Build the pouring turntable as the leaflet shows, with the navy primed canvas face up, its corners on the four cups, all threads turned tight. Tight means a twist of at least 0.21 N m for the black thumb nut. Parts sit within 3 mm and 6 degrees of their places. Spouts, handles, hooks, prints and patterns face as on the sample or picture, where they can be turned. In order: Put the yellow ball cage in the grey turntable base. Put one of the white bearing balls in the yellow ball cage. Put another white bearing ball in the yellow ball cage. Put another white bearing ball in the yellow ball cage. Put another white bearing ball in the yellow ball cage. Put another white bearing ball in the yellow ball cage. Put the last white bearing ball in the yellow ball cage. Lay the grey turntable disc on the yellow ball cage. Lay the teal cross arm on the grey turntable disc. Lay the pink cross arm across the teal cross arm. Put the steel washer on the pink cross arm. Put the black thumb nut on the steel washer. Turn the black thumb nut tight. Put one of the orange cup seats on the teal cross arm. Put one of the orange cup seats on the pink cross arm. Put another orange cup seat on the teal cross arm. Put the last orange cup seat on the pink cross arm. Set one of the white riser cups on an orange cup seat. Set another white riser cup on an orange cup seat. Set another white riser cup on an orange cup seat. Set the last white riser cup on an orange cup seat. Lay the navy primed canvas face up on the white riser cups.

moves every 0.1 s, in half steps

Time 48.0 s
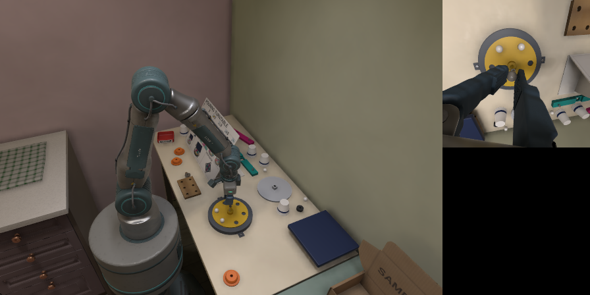C537 R509726455498599515493485599016e451587435

R559542420498490500500
R540568447498492498500
R521578474496492498500
R505570493498494498500
R500552500
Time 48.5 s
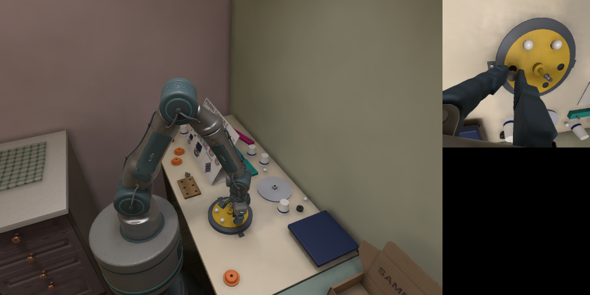C537 R517742446498599514486486598016e470595432

R498526500500498500500
R498508500
hold
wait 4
R498500502
hold
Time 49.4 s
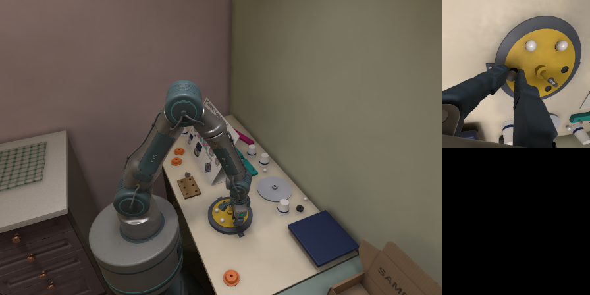C537 R517745446497599514485486598016e473597433

hold
hold
R497496506
R497498510
R497506508
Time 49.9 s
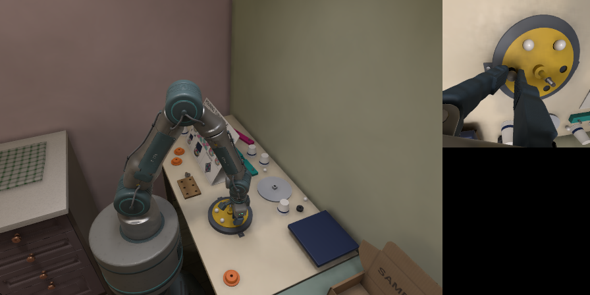C537 R516745447497599514485486598016e473597433

R498514502
R498514500
R498510500
hold
hold
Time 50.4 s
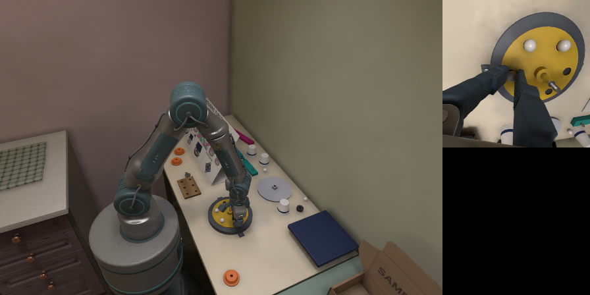C537 R516748447497599514486486598016e476599434

hold
R498498500500500498510
hold
R498498500500500500500
hold
hold
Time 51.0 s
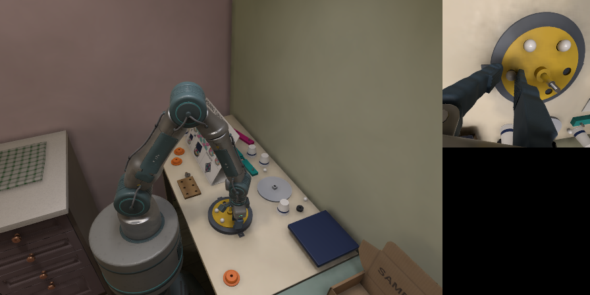C537 R516748447498599514485486598027e476599434

hold
R498488502
R497478504
R497466504500500500503
R498456502
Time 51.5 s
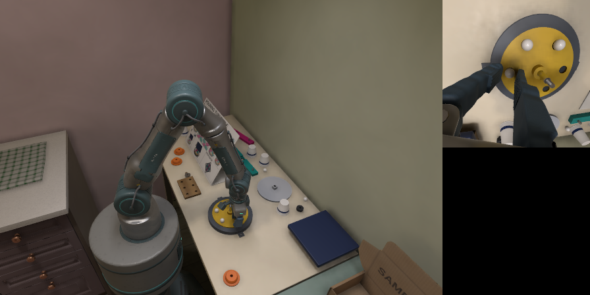C537 R516745448498599514486486598027e473597434

R498438500500494500500
R498420502500488500500
R499402504500484500500
R504394513500482500500
R516402538500482500500
